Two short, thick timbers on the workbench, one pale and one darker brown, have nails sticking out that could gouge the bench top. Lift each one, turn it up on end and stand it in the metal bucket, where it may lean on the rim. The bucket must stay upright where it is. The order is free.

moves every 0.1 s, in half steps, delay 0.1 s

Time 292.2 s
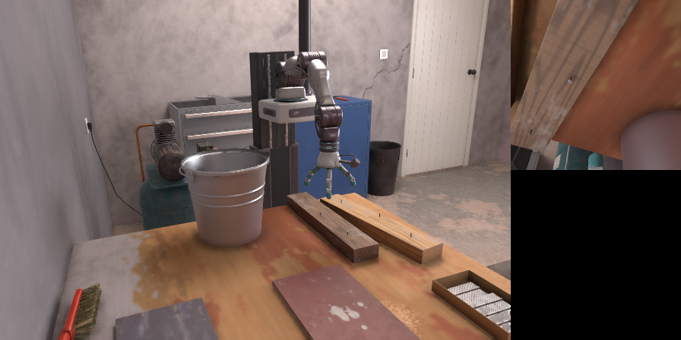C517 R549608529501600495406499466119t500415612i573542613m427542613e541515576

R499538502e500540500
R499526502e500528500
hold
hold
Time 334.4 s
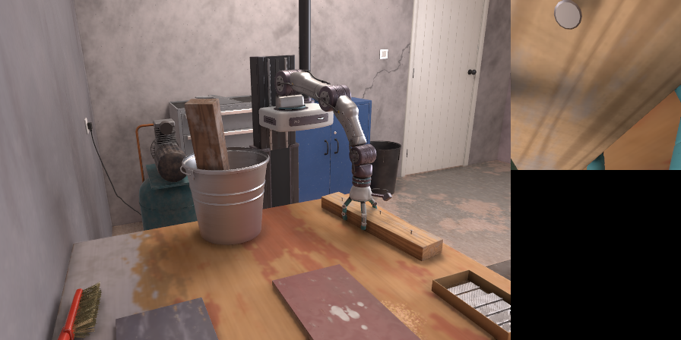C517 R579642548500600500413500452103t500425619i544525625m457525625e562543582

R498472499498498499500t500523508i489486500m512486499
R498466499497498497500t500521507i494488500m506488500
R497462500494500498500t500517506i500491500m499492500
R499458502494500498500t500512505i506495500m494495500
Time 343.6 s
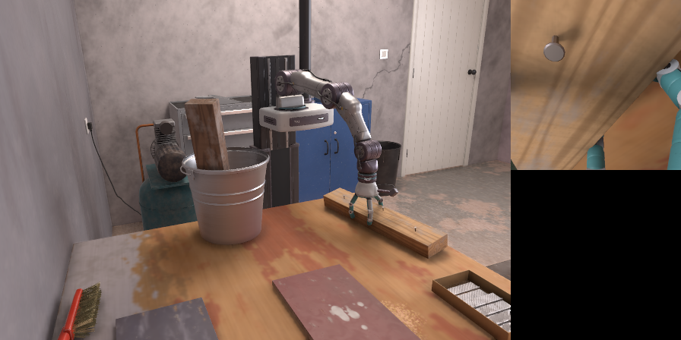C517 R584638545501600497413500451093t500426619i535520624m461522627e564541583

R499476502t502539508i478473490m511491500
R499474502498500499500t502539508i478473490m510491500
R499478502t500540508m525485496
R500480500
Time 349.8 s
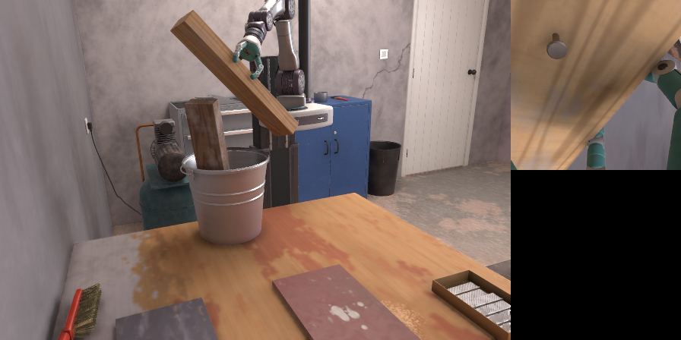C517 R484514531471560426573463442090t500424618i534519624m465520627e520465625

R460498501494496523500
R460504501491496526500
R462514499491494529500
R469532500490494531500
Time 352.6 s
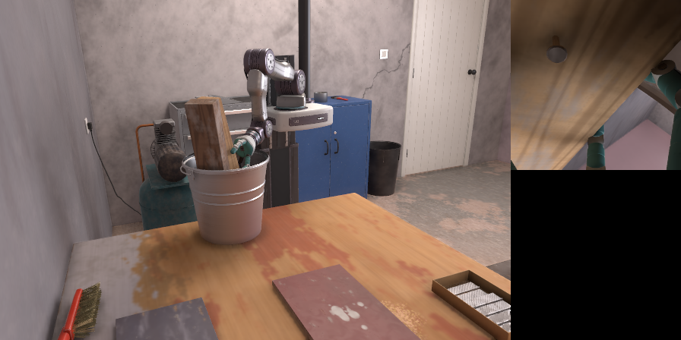C517 R474582534458525413589493455090t500424618i534519624m465520627e499511585

R499500502t500498500i531518494m469518491
R497500503t500491495i539523488m462522485
R496500505500502500500t500490493i539522482m464521481
Rt500490492i520512488m481511488
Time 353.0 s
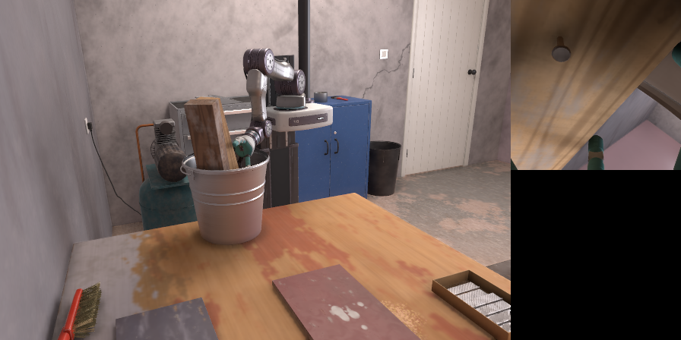C517 R473582535457525413589494455119t500419616i563536620m436537619e498511585

R496500502t500496496i507504495m494504495
R496500502t500500499i499500500m501500500
Rt500501501i499499501m501499501
hold
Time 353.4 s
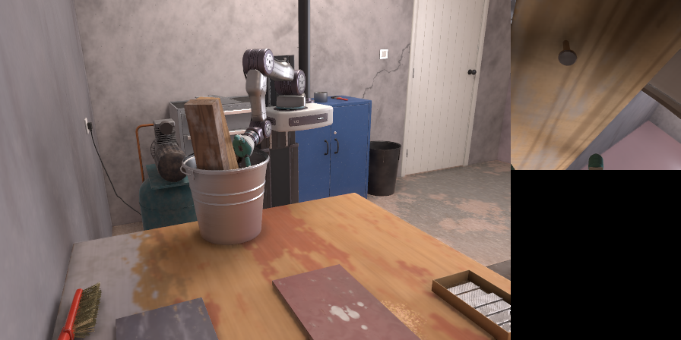C517 R472582535457525413589493454119t500414611i574543612m426543612e498511585

hold
hold
hold
R502500501
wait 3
R503484505
R506466508503500500500
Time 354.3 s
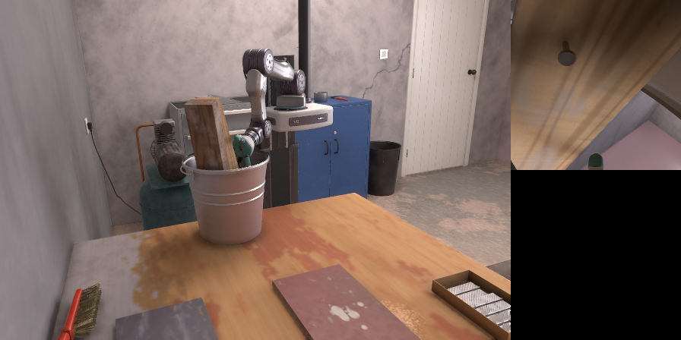C517 R473582535457525413589493454119t500414612i574543612m426543612e498511585

R509450511504500498500
R513436513504498498500
R517422520507498498500
R522412526509498495500
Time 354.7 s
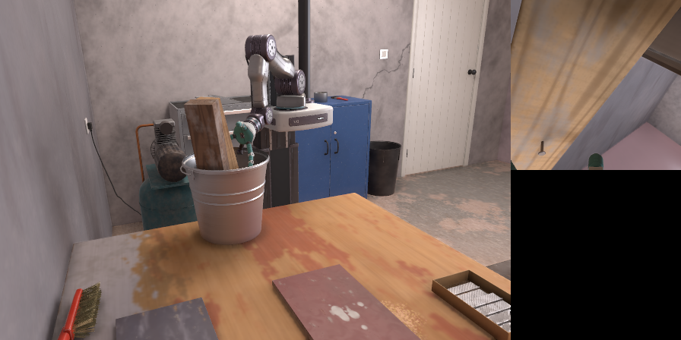C517 R475570538458528414589494455119t500414612i574543612m426543612e500500589

R526408535516498493500
R529412540522498490500
R529426540525498489500
R524440536526498488500
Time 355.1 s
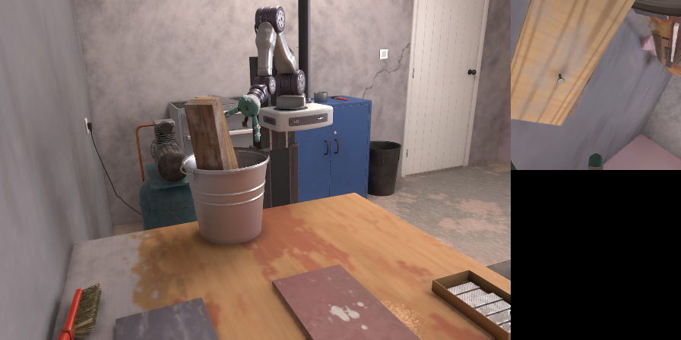C517 R481552546462542418589494455119t500414612i574543612m426543612e509477606

R520454530525498489500
R516464524521498491500
R510472519516500493500
R508480515512500495500
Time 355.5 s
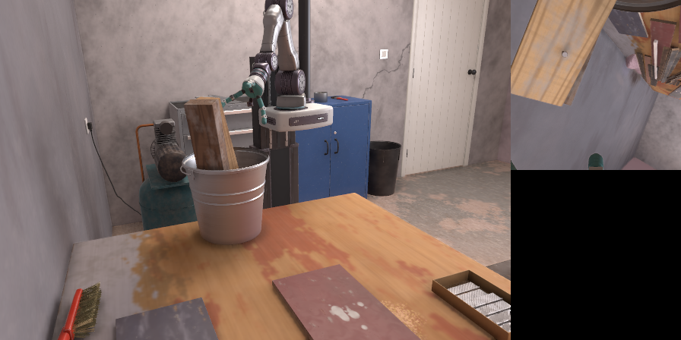C517 R485543553466558426589495455119t500414612i574543612m426543612e518465624

R505490507508500496500
R502496501
hold
hold
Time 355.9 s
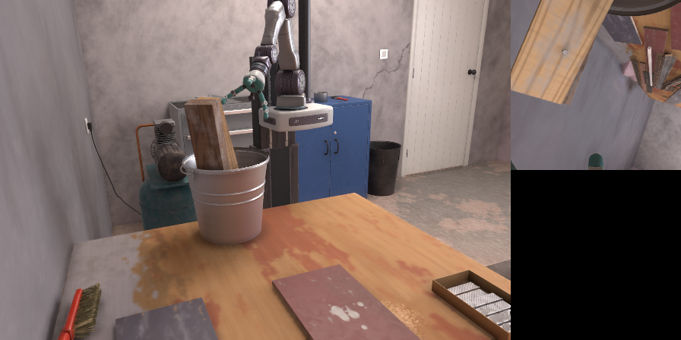C517 R486541555467562428589495455119t500414612i574543612m426543612e520463629

hold
hold
R500502497
hold
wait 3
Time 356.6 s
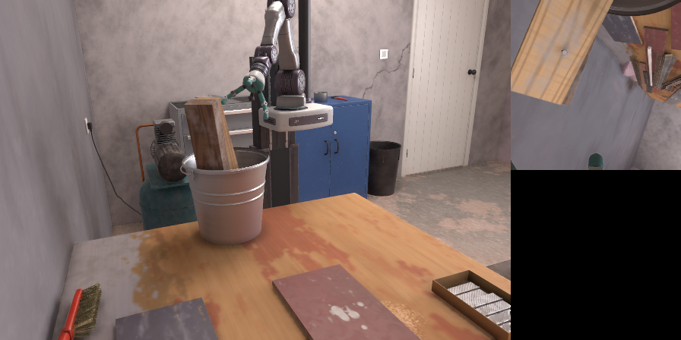C517 R486541554468562428589495455119t500414612i574543612m426543612e520464629

hold
hold
hold
hold
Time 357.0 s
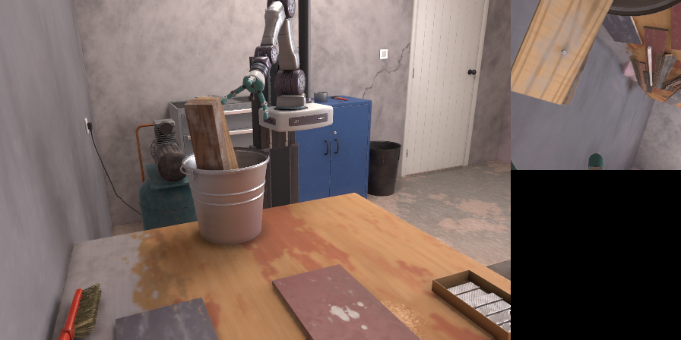C517 R486541554468562428589495455119t500414612i574543612m426543612e520464629

hold
hold
hold
hold
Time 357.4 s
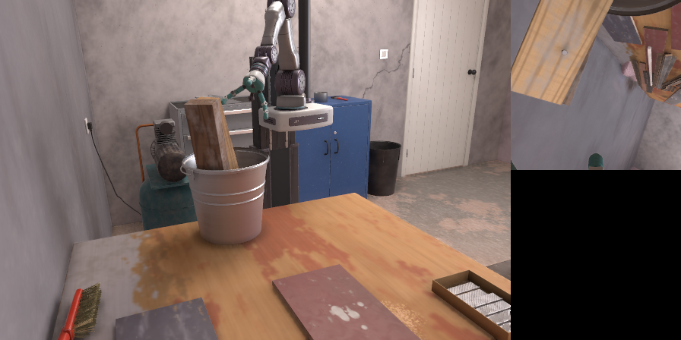C517 R486541554468562428589495455119t500414612i574543612m426543612e520464629

done
